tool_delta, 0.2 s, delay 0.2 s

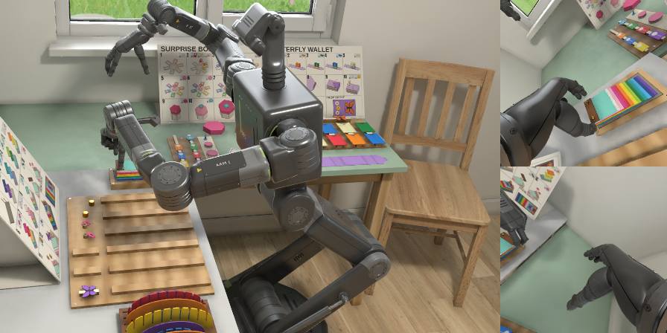R -309 806 1928, 0 100 0, -94 0 -33, 96, tips 15 -12 123, 21 106 124, 4 106 125, -13 107 122, -28 104 102. L -295 984 1684, -3 100 0, 25 1 -97, 64, tips 15 -7 125, 24 -86 126, 7 -86 126, -10 -40 66, -21 -39 59. Base. Camera 1060, 5 50 86, 99 -10 0

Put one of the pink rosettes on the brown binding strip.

R500500500500500500500 L484532480500501473501t500500500i500501500m500500500r500500500l500500500 B500500500
